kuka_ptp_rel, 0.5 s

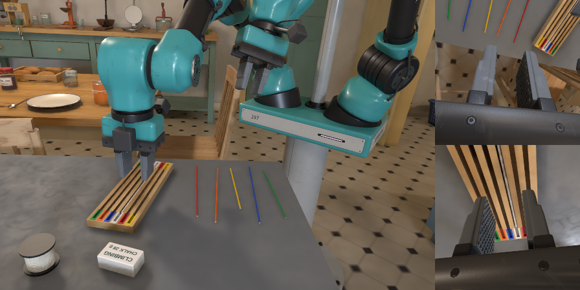R joints -17 67 55 -21 65 0, 802 -49 59, 1 0 -100, -46 89 0, 31. L joints -26 30 121 -64 32 -50, 592 53 197, 40 2 -92, 72 -63 30, 24. Camera 1113 354 339, -74 -53 -42, -60 80 5

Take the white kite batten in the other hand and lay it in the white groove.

R: PTP_REL {A1 -0.74, A2 -9.82, A3 13.17, A4 -0.50, A5 -2.88, A6 2.02}
R: GRIP(44.2)
